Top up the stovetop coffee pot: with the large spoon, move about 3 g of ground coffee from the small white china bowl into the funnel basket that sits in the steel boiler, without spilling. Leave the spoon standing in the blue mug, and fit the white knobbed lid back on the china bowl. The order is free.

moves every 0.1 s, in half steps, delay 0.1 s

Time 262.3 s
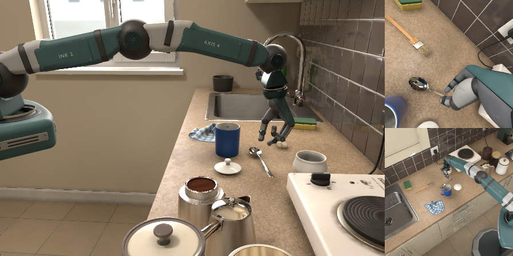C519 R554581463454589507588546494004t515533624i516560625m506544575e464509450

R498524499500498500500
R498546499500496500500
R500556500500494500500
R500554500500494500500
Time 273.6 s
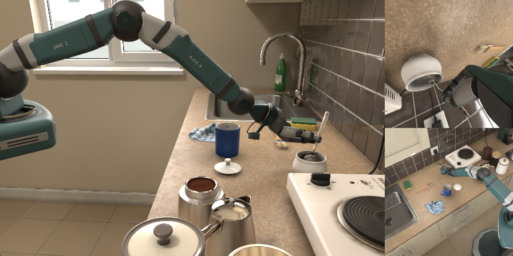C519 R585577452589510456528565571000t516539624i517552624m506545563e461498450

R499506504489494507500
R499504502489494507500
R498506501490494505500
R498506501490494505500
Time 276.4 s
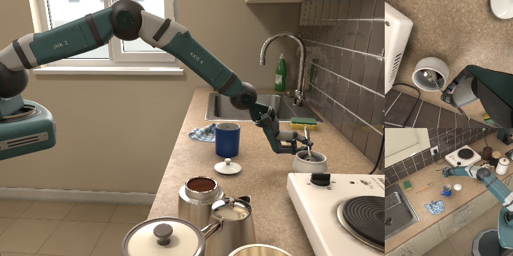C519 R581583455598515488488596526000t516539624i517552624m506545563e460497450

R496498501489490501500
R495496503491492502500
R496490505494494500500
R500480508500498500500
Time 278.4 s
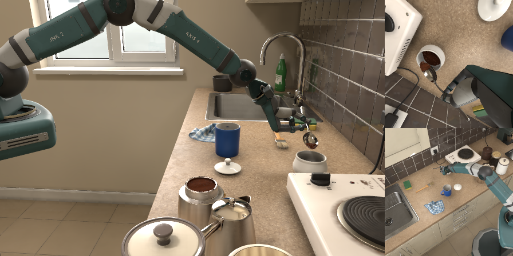C519 R580567462599516497485597519000t516539624i517552624m506545563e456488452

R491472502489490501500
R496484501
R500494500
hold
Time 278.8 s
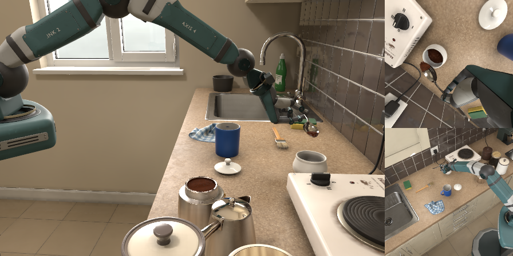C519 R578562462599517503483598511000t516539624i517552624m506545563e454484452

hold
hold
hold
hold
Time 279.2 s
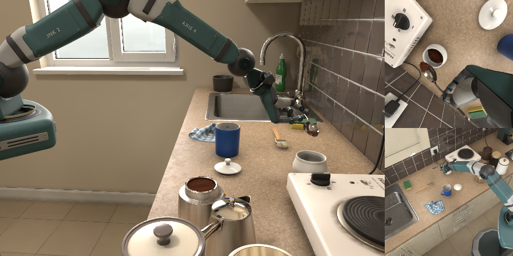C519 R579562462599517503483598511000t516539624i517552624m506545563e454484452

hold
hold
hold
hold
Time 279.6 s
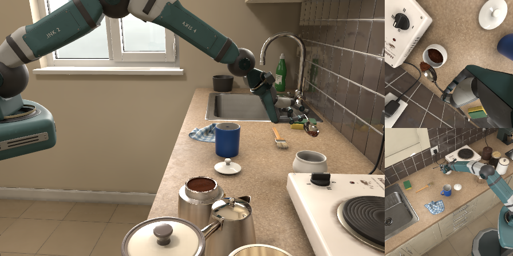C519 R579562462599517503483598511000t516539624i517552624m506545563e454484452

hold
hold
R491498489
R480498477500502500500
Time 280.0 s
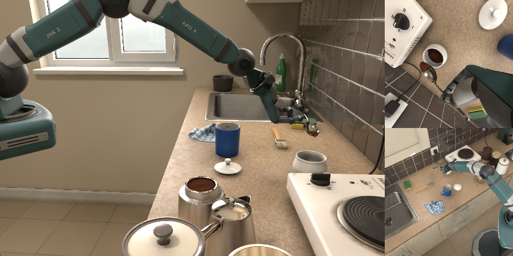C519 R579562462599517503483598511000t516539624i517552624m506545563e454484452

R470500468500504500500
R467500463500504500500
R462500460500506500500
R457500456500506500500
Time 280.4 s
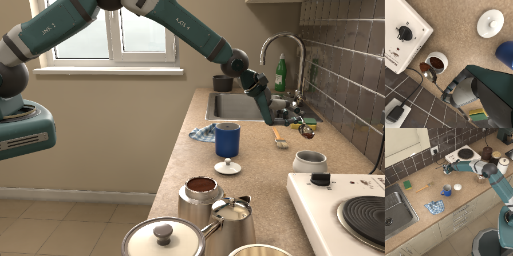C519 R573562456599516500484598511000t516539624i517552624m506545563e451479450

R453500455500506500500
R453500455500506500500
R452500457499506502500
R450500456499506502500
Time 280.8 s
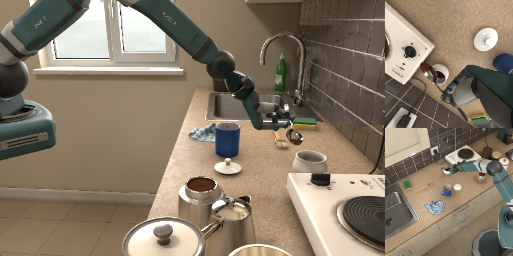C519 R563561447599516496485598512000t516539624i517552624m506545563e445472446

R450500458500508500500
R449500460500508500500
R449500462500506500500
R449500462500506500500
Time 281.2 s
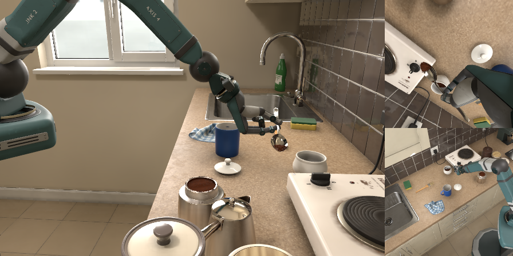C519 R552562438598516491485598513000t516539624i517552624m506545563e439466443

R449500462500508500500
R448500466500506500500
R445500467499506502500
R443500467499506502500
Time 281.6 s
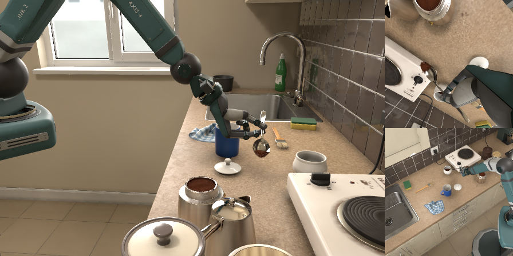C519 R540562431598516486486598513000t516539624i517552624m506545563e433461441

R445500469500508500500t500511496
R445500469500508500500
R446500471500506500500
R447502474500506500500
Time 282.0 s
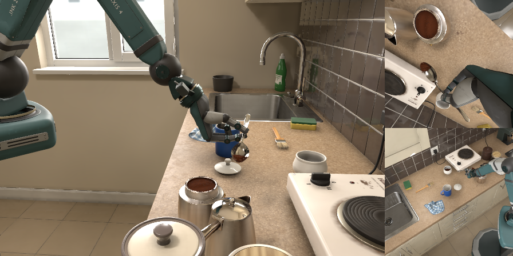C519 R528562424597516481486598514000t516539624i517552624m506545563e426456439

R454504474500506500500
R461504476500506500500
R469504478500506500500
R473504479500506500500
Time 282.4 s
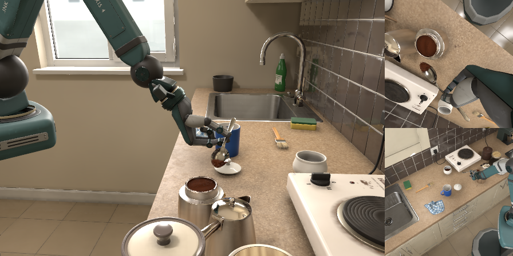C519 R518562419596516477487598515000t516539624i517552624m506545563e421453438

R477504481
R478504481499504502500
R482504484499504502500
R483504487500504500500
